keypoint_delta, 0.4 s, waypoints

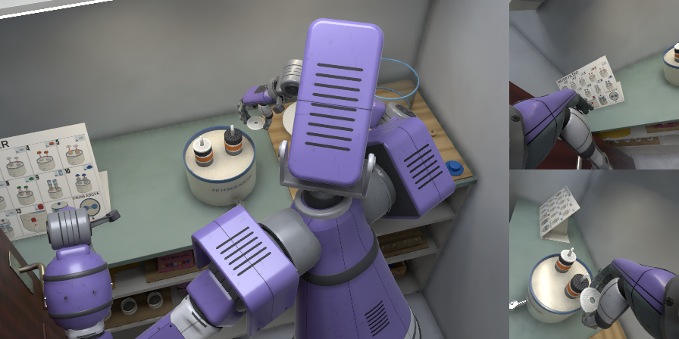R -27 1062 1021, -2 100 1, -87 -2 49, 44, tips 15 17 124, 24 76 125, 6 77 125, -10 42 57. L -409 995 605, 0 100 0, 61 0 -80, 96, tips 15 12 123, 21 -106 124, 4 -106 125, -13 -107 122. Base. Camera 1307, -2 78 63, 100 3 0

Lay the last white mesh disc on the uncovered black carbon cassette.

R436496503486501507512501497t500507499i499496499m500496499r500498501 L500500500500501500500500500 B500500500
